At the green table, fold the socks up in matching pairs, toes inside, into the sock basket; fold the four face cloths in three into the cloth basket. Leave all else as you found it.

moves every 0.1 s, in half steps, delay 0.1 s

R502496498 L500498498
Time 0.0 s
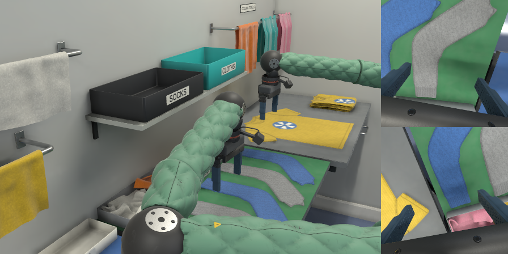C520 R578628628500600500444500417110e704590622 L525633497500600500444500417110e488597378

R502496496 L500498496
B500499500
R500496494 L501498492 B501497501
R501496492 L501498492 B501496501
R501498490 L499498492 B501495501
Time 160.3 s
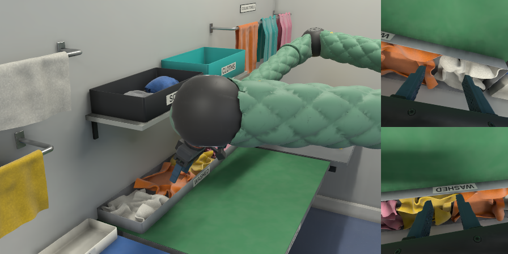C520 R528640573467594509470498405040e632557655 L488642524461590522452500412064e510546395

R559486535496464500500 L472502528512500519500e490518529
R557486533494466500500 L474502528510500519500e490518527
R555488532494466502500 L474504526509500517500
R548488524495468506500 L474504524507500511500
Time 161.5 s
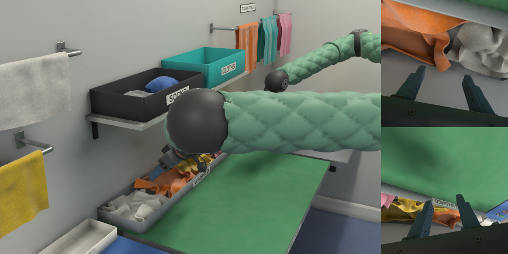C520 R558634588459586470540487409040e685562672 L470648540440573533452500412064e506555406

R537490511491474511500e548508502 L475514516
R531494508493476511500e536508501 L477516512502500502500
R525496506495480508500e524516500 L479518510502500502500
R520498502495482508500e518520501 L483520507
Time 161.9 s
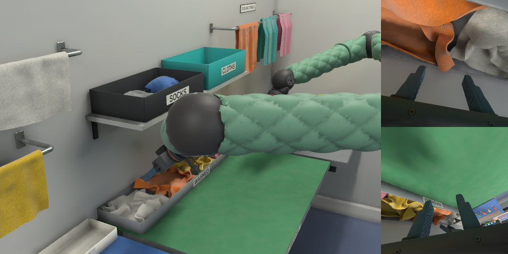C520 R565632591459581457558486419040e698563672 L465651544438571534452500412064e505558410

R520498502495482508500 L483520507
R520496502495482508500 L483518507
R520496502495482508500 L483520507
R520496504495482510500 L483520507e495518533
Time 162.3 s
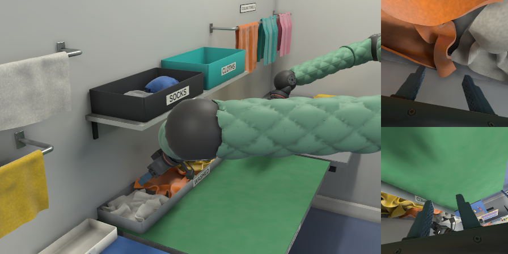C520 R570633592461576449568487428040e704567672 L461656546438571534452500412064e505562413

R520496502497482510500e514512499 L483522507e499514532
R520496502497482510500 L483520507
R518500503497486506500 L486520505
hold
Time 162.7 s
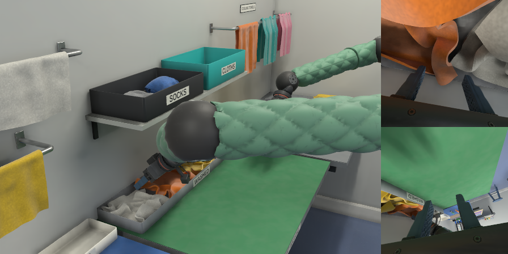C520 R574633593463572441578490438040e710569672 L457661548438571534452500412064e504564417

hold
R502496496
hold
hold
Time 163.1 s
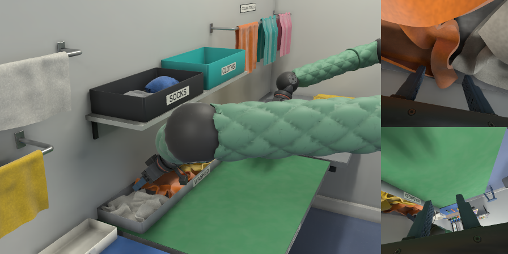C520 R575632594464571440580491441040e711569672 L456662549438571534452500412064e504565417

hold
R500496496 L502498496
R500496494
hold
hold
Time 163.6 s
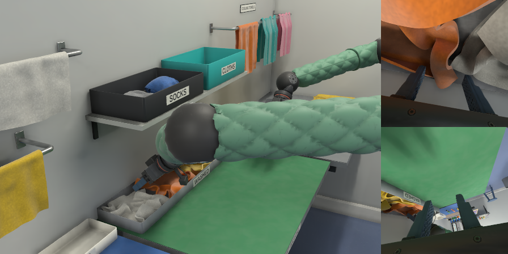C520 R575632593464571440580491441040e711569672 L456662548438571534452500412064e504565417

hold
L502496498500500500494
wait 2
L500498498500500500494
hold
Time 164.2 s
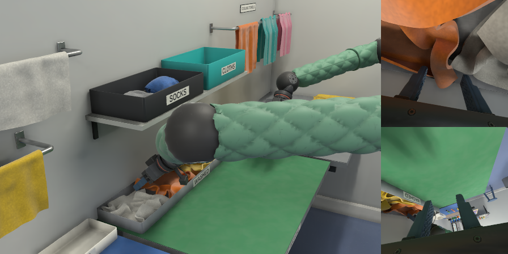C520 R575632593464571440580491441040e711569672 L456662548438571534452500412058e504565417

L502498498500500500494
hold
L502496498500500500494
hold
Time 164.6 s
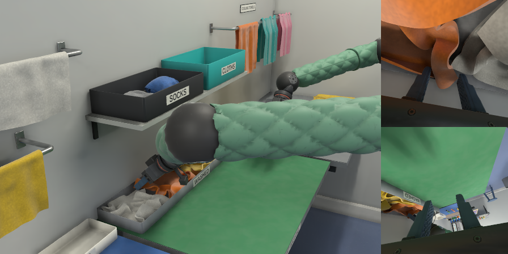C520 R575632593464571440580491441040e711569672 L456662548438571534452500412046e504565417

L500498498502500500494
hold
L500498496500500500494
hold
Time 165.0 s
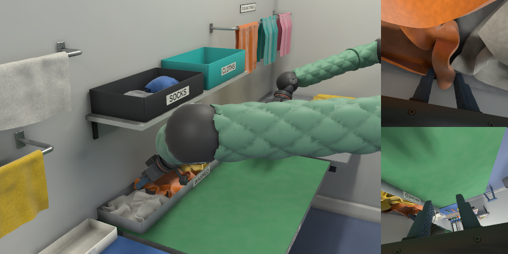C520 R575632593464571440580491441040e711569672 L456662549438571534452501412034e504565417

L502496498500500500494
hold
L502498498500500500494
hold
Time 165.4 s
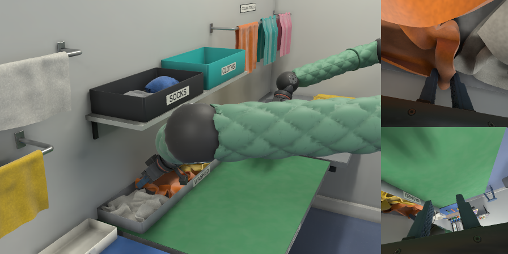C520 R575632593464571440580491441040e711569672 L456662549438571534452500412022e504565417

L502498498500500500494
hold
L502496498500500500497
hold
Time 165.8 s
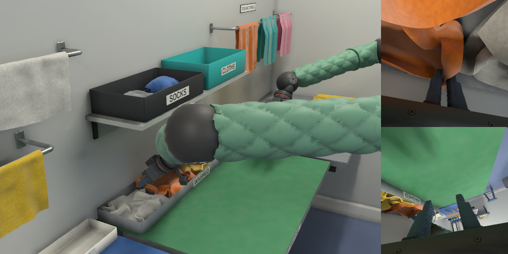C520 R575632593464571440580491441040e711569672 L456662549438571534452500412010e504565417

L500496498500500500497
hold
hold
hold
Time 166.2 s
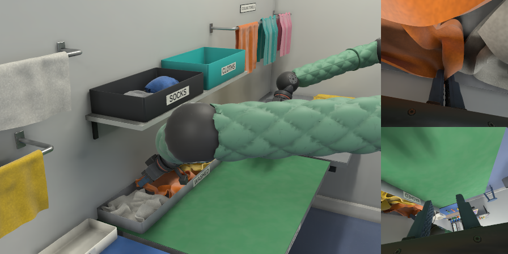C520 R575632593464571440580491441040e711569672 L456662549438571534452500412005e504565417

hold
L511484493502500500504
L519470490
Re488502501 L523462488e502482496
L523462488
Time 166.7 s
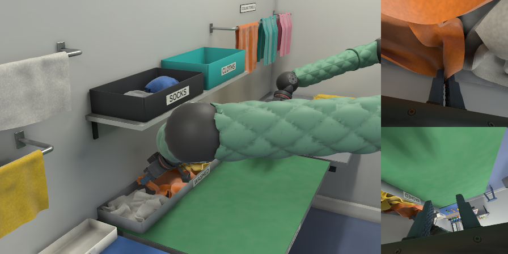C520 R575632593464571440580491441040e711569672 L458658548438571535452501412005e505564415

L525464488
L527466488
L531464485
L537464485e502486496
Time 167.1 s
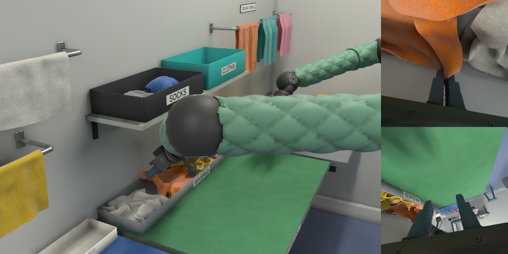C520 R575632593464571440580491441040e711569672 L464651546438571535452501412005e505559412

L541466483e502482496
L541466483
L543466482
L545468482
